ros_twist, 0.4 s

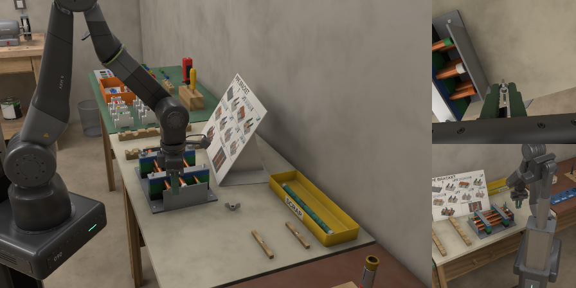R 356 206 110, 0 0 -100, 54 -84 0, 13. Base. Camera 851 -603 724, -37 81 -45, 91 42 2

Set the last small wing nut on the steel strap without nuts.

twist: {linear: {x: -0.162, y: 0.081, z: 0.070}, angular: {x: 0.00, y: -0.01, z: 0.51}}
gripper: {position: 0.000}
cmd_vel: {linear: {x: 0.000, y: 0.000}, angular: {z: 0.000}}
